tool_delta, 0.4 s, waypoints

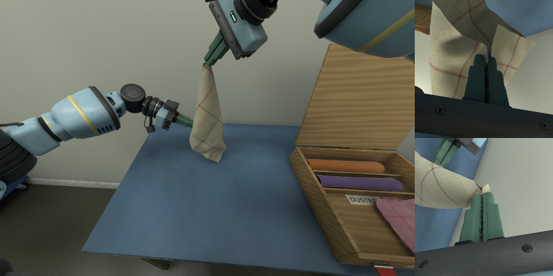R 9 80 377, -49 72 49, -48 -70 53, 2. L -49 295 400, 89 44 -7, 7 0 100, 2. Base. Head 5 42. Camera 449, 0 67 74, 100 0 0

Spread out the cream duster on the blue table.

R496493497501501511498 L499498494500506500498 B500500500 E500500
